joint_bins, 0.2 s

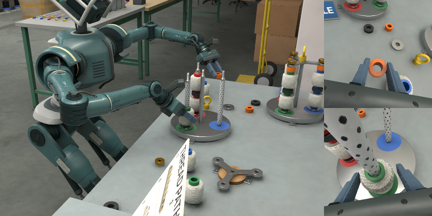R joints 84 49 -89 113 -112 42 22, 515 -69 81, 48 57 -67, 76 -65 0, 77. L joints 87 83 -87 103 -80 43 -15, 533 376 111, 65 -36 -67, -50 -87 -1, 35. Torso joints 238. Base. Camera 880 -1309 698, -32 85 -41, 93 36 0

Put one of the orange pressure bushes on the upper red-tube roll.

129 134 129 133 130 128 127 178 137 119 137 140 118 144 148 0 128 128 128 128
